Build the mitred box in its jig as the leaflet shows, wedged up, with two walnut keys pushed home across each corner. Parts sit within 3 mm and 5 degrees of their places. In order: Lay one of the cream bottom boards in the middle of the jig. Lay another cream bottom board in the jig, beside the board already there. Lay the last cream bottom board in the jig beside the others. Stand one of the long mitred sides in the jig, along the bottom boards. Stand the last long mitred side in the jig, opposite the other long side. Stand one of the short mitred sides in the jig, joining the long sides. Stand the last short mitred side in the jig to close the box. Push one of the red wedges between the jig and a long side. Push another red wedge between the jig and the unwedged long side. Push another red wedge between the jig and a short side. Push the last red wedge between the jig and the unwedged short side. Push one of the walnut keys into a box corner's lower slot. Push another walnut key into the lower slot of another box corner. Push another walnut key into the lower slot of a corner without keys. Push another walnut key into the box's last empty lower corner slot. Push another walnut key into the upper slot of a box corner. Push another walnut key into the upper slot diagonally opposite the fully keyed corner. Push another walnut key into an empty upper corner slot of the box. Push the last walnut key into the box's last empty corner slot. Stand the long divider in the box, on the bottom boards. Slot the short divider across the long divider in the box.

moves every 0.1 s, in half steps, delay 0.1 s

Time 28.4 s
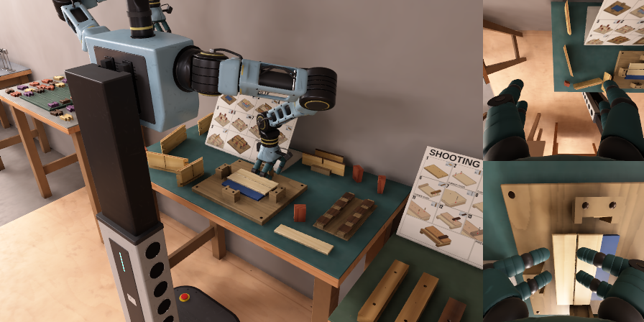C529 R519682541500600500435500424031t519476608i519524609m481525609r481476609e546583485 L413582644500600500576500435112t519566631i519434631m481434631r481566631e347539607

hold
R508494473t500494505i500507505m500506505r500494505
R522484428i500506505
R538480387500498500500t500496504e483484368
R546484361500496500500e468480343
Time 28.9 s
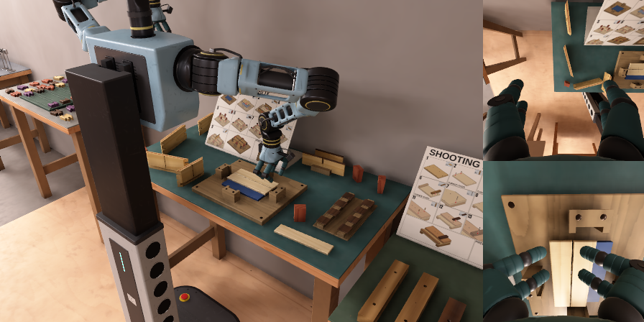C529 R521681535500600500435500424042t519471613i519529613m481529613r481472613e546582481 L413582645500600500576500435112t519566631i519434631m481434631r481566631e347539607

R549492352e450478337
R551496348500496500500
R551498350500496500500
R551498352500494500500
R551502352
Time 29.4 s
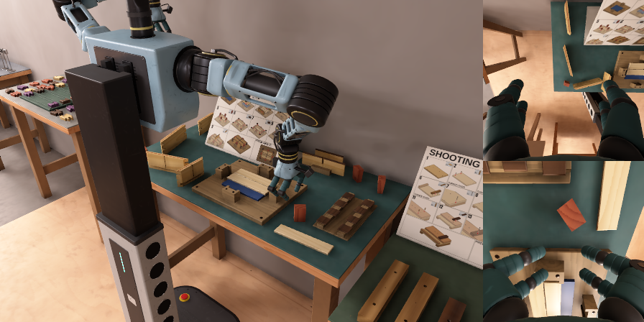C529 R532679505500600501437500422044t519470614i519530614m481530614r481470614e536577448 L413582644500600500576500435112t519566631i519434631m481434631r481566631e347539607

R549506352498496498500
R549518358498496498500e437472440
R544536365e459482464
R536554391e491494491
R524568428500498500500e525508518
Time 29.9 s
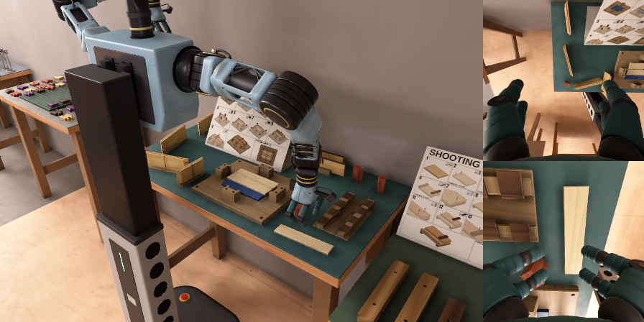C529 R542683477500600500439500420044t519470614i519530614m481530614r481470614e522570432 L413582644500600500576500435112t519566631i519434631m481434631r481566631e347539607

R513560463e538512529
R505540484
hold
hold
hold
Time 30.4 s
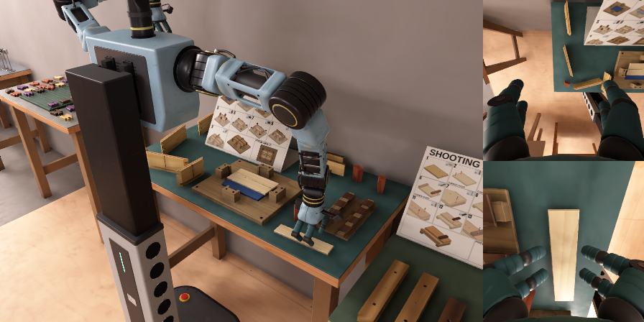C529 R545692470499600501440500420044t519470614i519530614m481530614r481470614e526571436 L414582644500600500576500435112t519566631i519434631m481434631r481566631e347539607

hold
hold
hold
R498500500
R498500502
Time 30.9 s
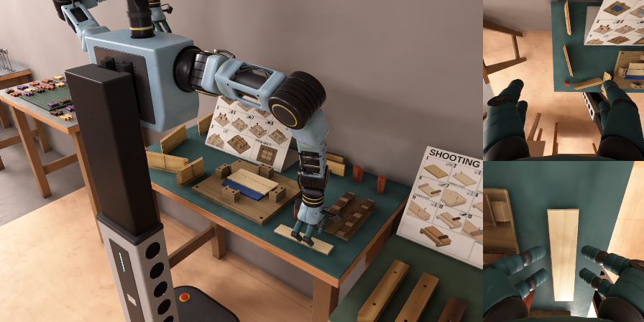C529 R544692470500600500440500420044t519470614i519530614m481530614r481470614e526571436 L413582644500600500576500435112t519566631i519434631m481434631r481566631e347539607

hold
hold
hold
R498510498t500504497i500496497m500496497r500503497
R498520500
R498528500t500503497i500497497m500497497r500503497
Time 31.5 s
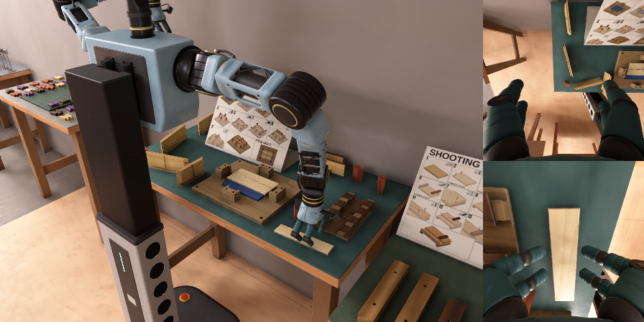C529 R544693470500600500440500420042t519471614i519529614m481529614r481471613e526572436 L413582644500600500576500435112t519566631i519434631m481434631r481566631e347539607

R498528500t500501499i500498499m500498499r500502499
R498520498t500504498i500493497m500493497r500507497
Rt500501499i500497499m500497499r500503499
Rt500502499i500496498m500496498r500504498
Rt500499500i500502500m500502500r500498500
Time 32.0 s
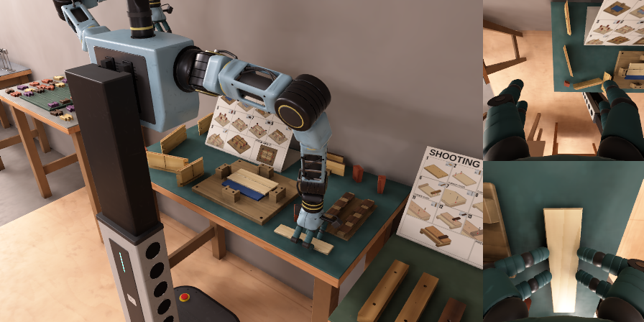C529 R544698470500600500440500420032t519475610i519524610m481524610r481476610e529574439 L413582644500600500576500435112t519566631i519434631m481434631r481566631e347539607

Rt500499500i500503500m500503500r500497500
Rr500497501
Rt500503499i500494497m500494497r500505498
Ri500493497m500493497
R498500500
Ri500496499m500497499
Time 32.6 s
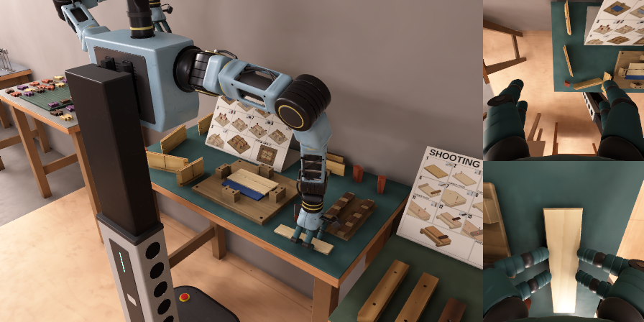C529 R544698470500600500440500420031t519476610i519523609m481523608r481476609e529574439 L413582644500600500576500435112t519566631i519434631m481434631r481566631e347539607

Rt500503497i500495499m500495499r500505498
Ri500494499m500494499
Rt500503498r500506498
Rt500503499i500493497m500492497r500507497
Ri500492496r500508496
Rt500504498m500491496r500509496
Rt500505498i500491495m500491495r500510495
Ri500490495m500490495
Rt500506497m500489494r500511494
Ri500489494r500512494
hold
R500500500t500507497i500488493m500487493r500513493
R500494500
R500484500t500508496i500486492m500486492r500514492
R496470504m500486491r500515491
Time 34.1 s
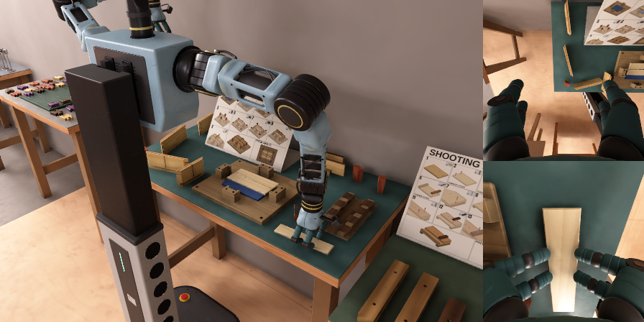C529 R544697470500600500440500420028t519477608i519521609m481521609r481477609e529574439 L413582644500600500576500435112t519566631i519434631m481434631r481566631e347539607

R478444524500502500500t500509495i500485491m500485490r500516490
R460422549
R444412571500504500500t500510494i500484489m500484489r500517489
R434418585
R427440596500504500500
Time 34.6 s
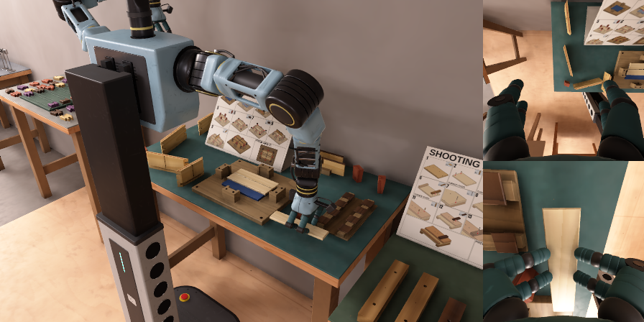C529 R539686476500600500439500421028t519477608i519521609m481521609r481477609e524569434 L413582644500600500576500435112t519566631i519434631m481434631r481566631e347539607

R421460603
R416476611500502500500
R414482613500502500500
R412484613500504500500
R412484613t500509495i500486491m500485491r500516490
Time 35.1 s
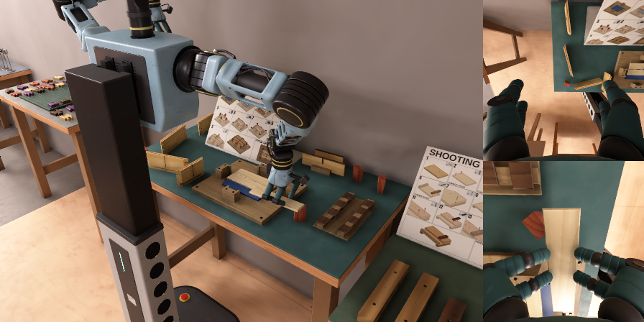C529 R522677500500600500437500422014t519482607i519512604m481512604r481486604e533575443 L413582644500600500576500435112t519566631i519434631m481434631r481566631e348539607

R412490611t500508495i500492499m500492499r500508498
R414496607502502500500t500502503i500503509m500503509r500498508
R439500577t500502503i500503509m500502508r500498508
R466500541t500502503i500501507m500500506r500500506
R487500513t500504501i500498503m500497502r500503502
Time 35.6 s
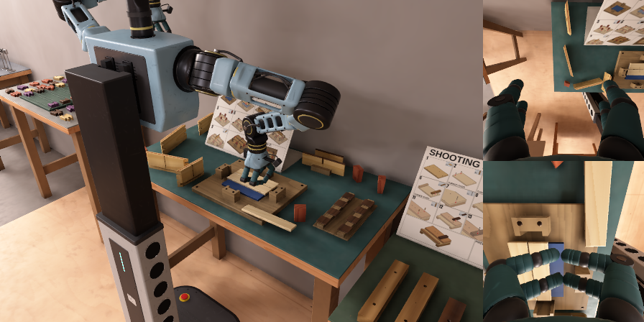C529 R507675520501600500436500423002t519488608i519506606m481507607r481491607e542585462 L413582645500600500576500435112t519566631i519434631m481434631r481566631e347539607

Rt500505500r500504501
Rt500505500r500504500
Ri500499499m500499499r500502499
Rt500501498i500496497m500496497r500504497
R503502492t500500499i500497498m500497498r500503498
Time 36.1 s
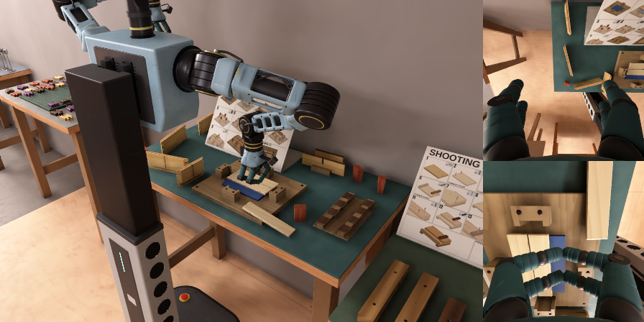C529 R505675522500600500436500423000t519493610i519506610m481506610r481493610e542586465 L413582644500600500576500435112t519566631i519434631m481434631r481566631e347539607

R513506469504500502500t500494501i500505501m500505501r500495501
R523514446505498506500t500484504i500518504m500517504r500483504
R530518428509498509500t500480505i500521505m500521505r500479505
R535520423509498509500t500483503i500520503m500519503r500481503
R535520421509498509500
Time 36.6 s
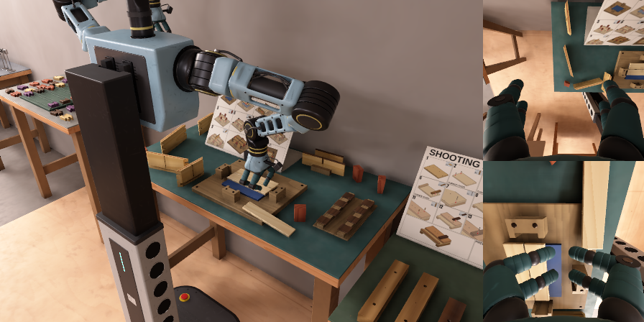C529 R508677516497600503436501423023t519479613i519518613m481518613r481481613e539583456 L413582645500600500576500435112t519566631i519434631m481434631r481566631e347539607

R537518423509500509500
R535518423509500509500
R533522427509500509500
R530528434507498507500
R525534442507498507500
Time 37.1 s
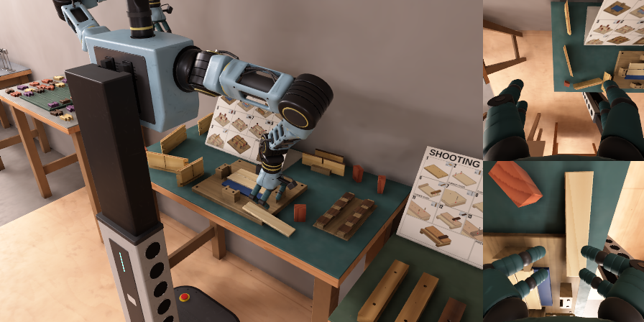C529 R515682500491599509437501422043t519470614i519530614m481530614r481470614e531574441 L413582644500600500576500435112t519566631i519434631m481434631r481566631e347539607

R523536448508498505500
R518534453506500505500
R513522469
R506512482
hold
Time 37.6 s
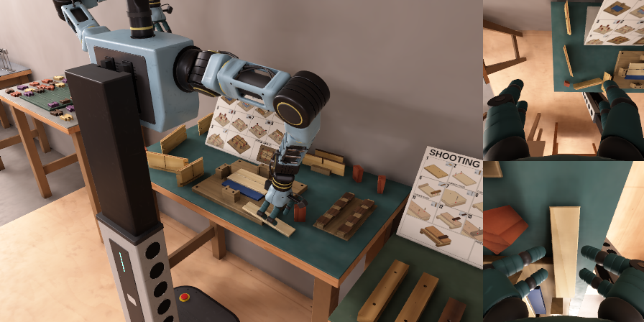C529 R520688490486598514438502422043t519470614i519530614m481530614r481470614e529572438 L413582644500600500576500435112t519566631i519434631m481434631r481566631e347539607

hold
hold
R494502503t500504497i500496497m500496497r500504497
R487506507
R487514509t500503497i500497497m500497497r500503497
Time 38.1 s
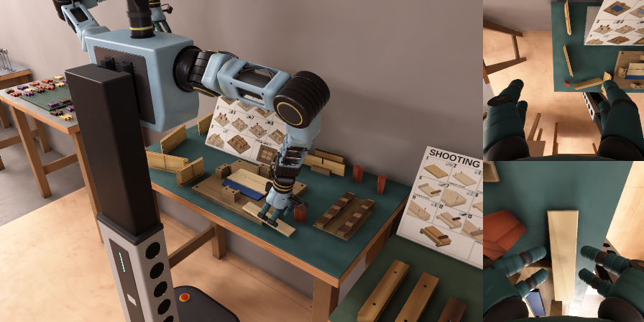C529 R520689490486598514437502422038t519473612i519527612m481527612r481472612e529572439 L413582644500600500576500435112t519566631i519434631m481434631r481566631e347539607

R489520507500500498500t500501499i500498499m500498499r500502499
R492524503t500504498i500494497m500494497r500507497
R494524501t500501499i500498499m500498499r500502499
R494518501t500499500i500501500m500501500r500499500
hold
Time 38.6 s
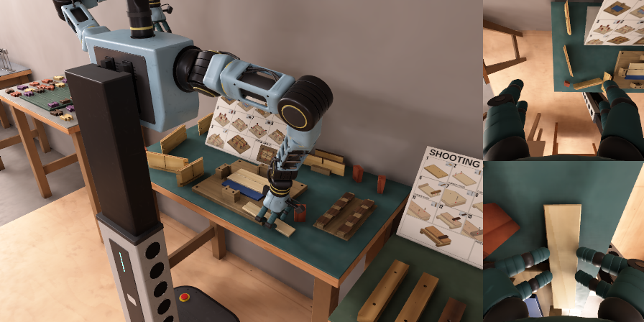C529 R518694491487598514438503422031t519476610i519523609m481523610r481477610e531575442 L413582644500600500576500435112t519566631i519434631m481434631r481566631e347539607

Rr500498500
Rr500499500
Ri500501500m500501500r500499500
R500500498
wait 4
Rt500504499i500496499m500496499r500504499
hold
Rt500499500i500499500m500499500r500501500
Rt500502499i500496498m500496498r500504498
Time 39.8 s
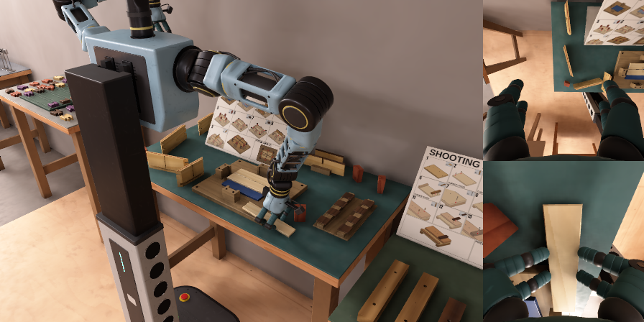C529 R518694491487598514437503422033t519475610i519524610m481524610r481476610e532576442 L413582644500600500576500435112t519566631i519434631m481434631r481566631e347539607

hold
Rt500503498i500496497m500496497
Rt500503498m500496498r500504498
Ri500496498m500496498r500504498
Rt500503499i500496499m500496499
Rr500505498
Ri500495498m500495498r500506497
Rt500504498i500494498m500494498
Rt500505498i500493497m500493497r500507496
Rr500508496
hold
Rt500506497i500491496m500491496r500509495
hold
Rt500507496i500490495m500490495r500511494
R500498498
R500490498t500508496i500489494m500489494r500512493
R500478496
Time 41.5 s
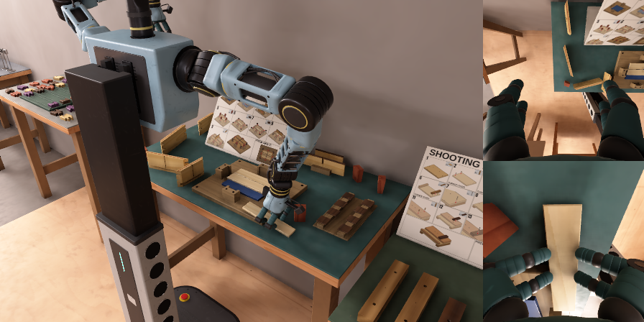C529 R518694491487598514438503422028t519478608i519522608m481522608r481478608e532576442 L413582644500600500576500435112t519566631i519434631m481434631r481566631e347539607

R493466513498500498500t500508495i500487492m500487492r500513492
R474458544496500496500
R459454577493502493500t500509494i500486491m500486491r500514491
R449450596491502493500
R447450602491502491500t500510494i500484490m500485490r500515490
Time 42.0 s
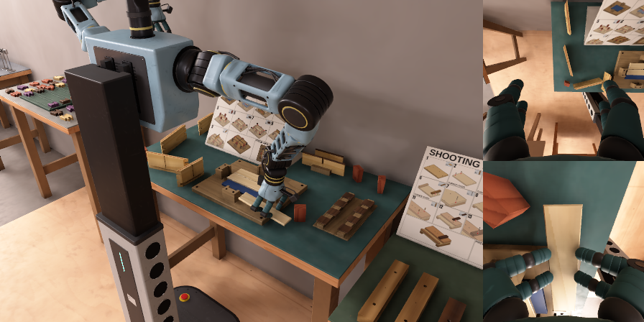C529 R514687499490599511437502422028t519478608i519522608m481522608r481478608e531575442 L413582644500600500576500435112t519566631i519434631m481434631r481566631e347539607

R447450604491502491500e545544582
R447452602491502491500
R447456600491502491500
R447478596491502491500t500509495i500492497m500492497r500509497
R450508588491502491500t500502503i500502508m500502508r500498508
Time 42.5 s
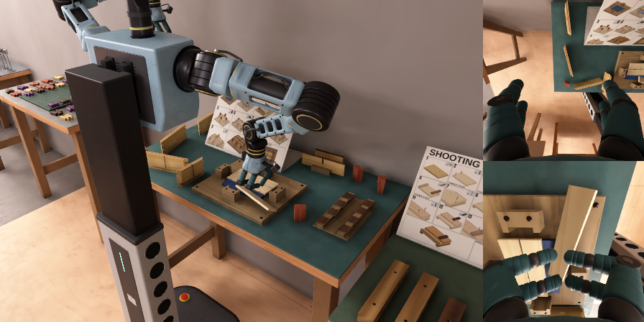C529 R504677520496600504436500423006t519486606i519508601m481509601r481491601e540584458 L413582644500600500576500435112t519566631i519434631m481434631r481566631e347539607

R467520561t500502503i500502508m500502508r500498508
Rt500502504i500501508m500501507r500499507
Rt500504501i500498503m500497502r500503502
Rt500505500i500496501m500496501r500504501
R498500496t500505500m500495500r500504500
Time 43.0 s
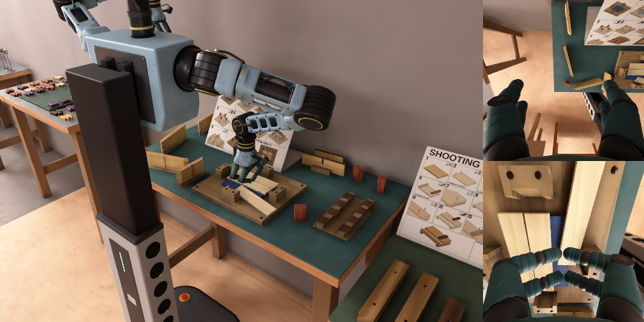C529 R499679530499600500435500424000t519491609i519507609m481508609r481492609e543592476 L413582645500600500576500435112t519566631i519434631m481434631r481566631e347539607

Rt500503497i500494496m500495496r500505496
Rt500503497i500494496m500495496r500505496
R503500494500502498500t500501499i500496498m500497498r500503498
R508502481504506496500t500495502i500505501m500505501r500495501
R513504465506510495500t500488503i500516503m500516503r500484503
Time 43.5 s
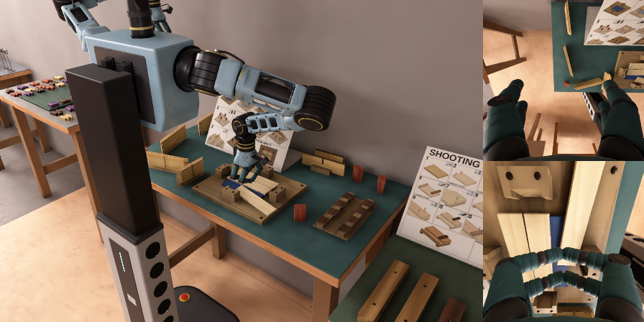C529 R499679529500600501435501424000t519492609i519506609m481507609r481493609e543592475 L413582645500600500576500435112t519566631i519434631m481434631r481566631e347539607

R518506453509514491500t500484503i500521503m500521503r500481503
R518508449509514491500t500484502i500518502r500483502
R518512453509514491500t500489501m500510501
R518514457509514491500
R517518461507514493500
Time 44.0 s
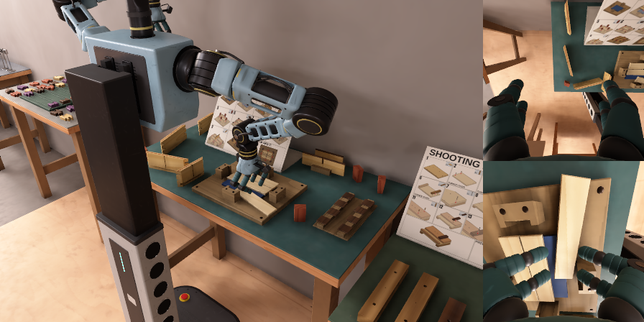C529 R503681520506600507428509431039t519472612i519527612m481527612r481473612e541590464 L413582644500600500576500435112t519566631i519434631m481434631r481566631e347539607

R517520465507512493500
R517520467507510493500
R515520469506510495500
R510512479504506496500
hold
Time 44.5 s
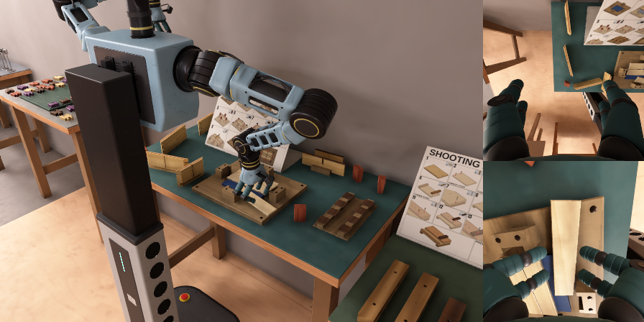C529 R506685514511599511424515437040t519472612i519528612m481528612r481472612e539589459 L413582644500600500576500435112t519566631i519434631m481434631r481566631e347539607

R500502496
hold
hold
R500514500502500500500t500501499i500499499m500499499r500501499
R502528500504502500500t500502499i500497499m500498499r500503499
R504534500t500506498i500492497m500492497r500509497
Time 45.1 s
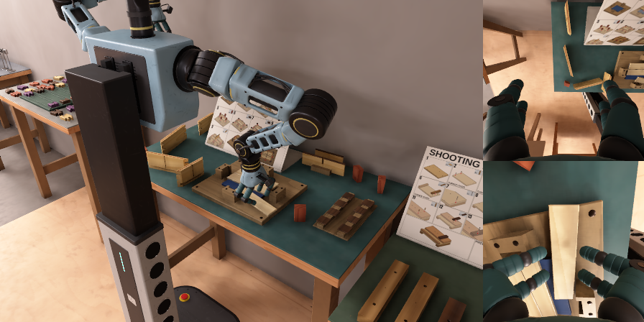C529 R507686514511599511423516438039t519472612i519528612m481528612r481472612e539589458 L413582645500600500576500435112t519566631i519434631m481434631r481566631e347539607

R504532500t500502499i500497499m500497499r500503499
R502520500t500505497i500493496m500493496r500507496
Rt500498500i500503500m500503500r500496500
Rt500498500i500504500
Rt500497500i500505501m500505501r500495501
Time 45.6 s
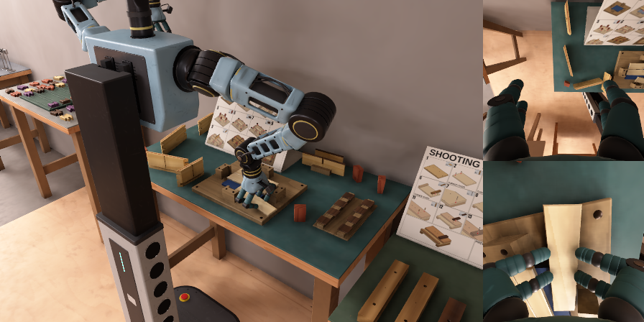C529 R507691514511599513423517439029t519477610i519522609m481522609r481478609e539591459 L413582644500600500576500435112t519566631i519434631m481434631r481566631e347539607

Rt500498500i500504501m500504501r500496501
Ri500501500
Rt500498501r500499501
hold
Rt500499500
R500500496t500500499m500501500
Rm500500499
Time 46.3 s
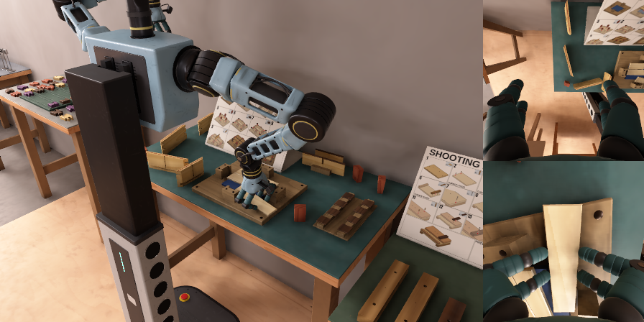C529 R507692514511599513423517439036t519474610i519526610m481526610r481474611e539591460 L413582644500600500576500435112t519566631i519434631m481434631r481566631e347539607

Rm500499500
R498500498m500499500
Rt500499500m500500501
Rt500499501m500501500r500501499
Rt500501500i500496499r500503498
Rt500501500
Rt500500499i500496499r500504499
Rt500502499i500497499m500496499r500503499
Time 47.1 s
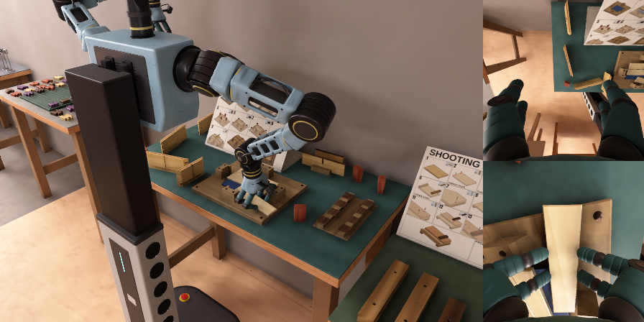C529 R507692514511599512423517439033t519475610i519524609m481526610r481475609e539591459 L413582644500600500576500435112t519566631i519434631m481434631r481566631e347539607

Rt500503499i500497498m500495498r500504499
Rt500504498i500496498m500494497r500504498
Rm500496498
R500502498t500503499i500496499r500504498
Rt500503499i500495498m500496498r500505498
Ri500494498
Rt500504498m500495497r500506497
Ri500493497m500494497r500507497
hold
Rt500505498i500491496m500493497r500508497
Rt500506497m500492496r500509496
Ri500490495r500509495
Ri500489494m500491495r500510495
hold
Rt500507496i500488493m500490494r500511494
R500500498
R500496498t500508496i500487493m500488494r500513493
R498492498t500509495i500486492m500488493r500513492
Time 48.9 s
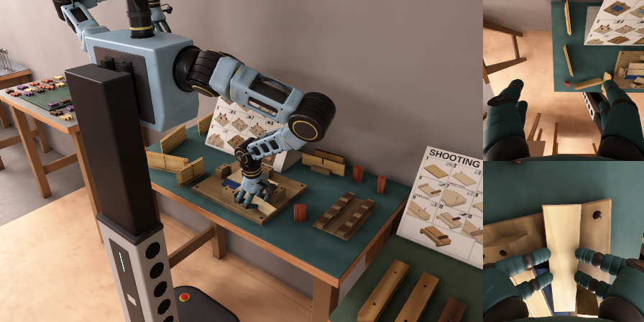C529 R507692514511599513423517439028t519478608i519521608m481522608r481478608e539591459 L413582644500600500576500435112t519566631i519434631m481434631r481566631e347539607

R498490498
R498488496i500485490m500486491r500514491
R496484496
R496482496t500510494i500484489m500485490r500516490
R496480496
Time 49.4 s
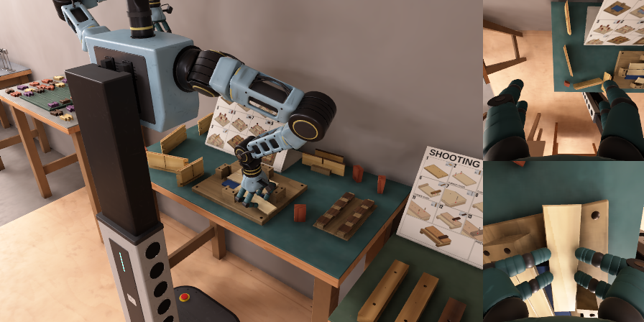C529 R507690514511599513423517439028t519478608i519522609m481522609r481478608e539590458 L413582644500600500576500435112t519566631i519434631m481434631r481566631e347539607

hold
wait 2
R498498498
hold
R498498498
R500490504498496502500
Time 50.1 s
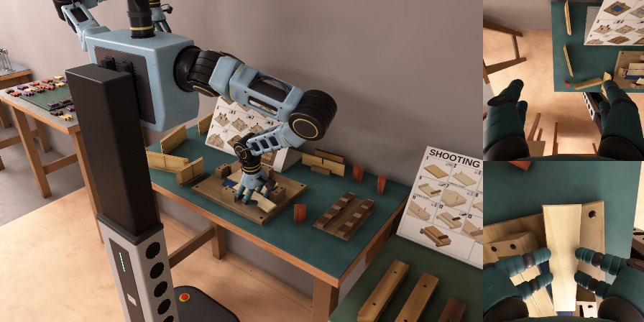C529 R507687513511599512423517439028t519478608i519522609m481522609r481478608e538589457 L413582644500600500576500435112t519566631i519434631m481434631r481566631e347539607

R501474516494488505500
R497464530489482509500
R488468541487482509500e518500542
R478480548487482509500e521512562
R471490554489484509500
